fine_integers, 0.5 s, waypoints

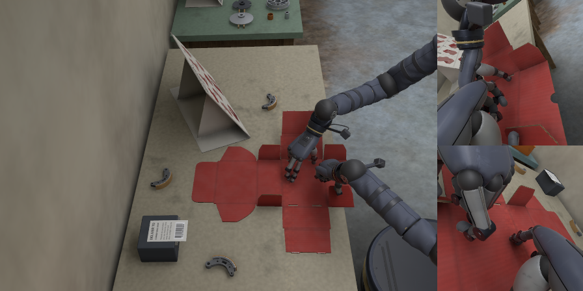R 549 -37 15, 3 1 -100, 71 70 3, 96, tips 14 -11 122, 23 104 125, 7 106 126, -10 40 66, -21 39 60. L 463 49 41, 4 -9 -100, -39 92 -10, 27, tips 16 -18 106, 16 -78 108, 6 -43 74, -10 -40 66, -21 -39 60. Base. Camera 665 1132 1251, 10 -72 -69, -99 -7 -7
54938,-3714,1526,12074,28722,364,9600,1432,-1104,12242,2340,10431,12479,712,10617,12560,-993,4014,6632,-2134,3897,5976,46346,4890,4149,-6237,30539,-1510,2741,1581,-1805,10612,1615,-7759,10757,625,-4334,7439,-981,-4024,6620,-2147,-3923,5985,0,0,0

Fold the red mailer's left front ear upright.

54535,-3691,92,12185,28951,-44,8667,2134,-804,12342,2397,10582,12371,702,10405,12620,-1001,4048,6636,-2070,3869,5917,46400,3915,1794,-6257,30538,-1566,3001,1581,-1505,10712,1611,-7781,10705,626,-4335,7449,-984,-4025,6623,-2126,-3924,5997,-2,0,0
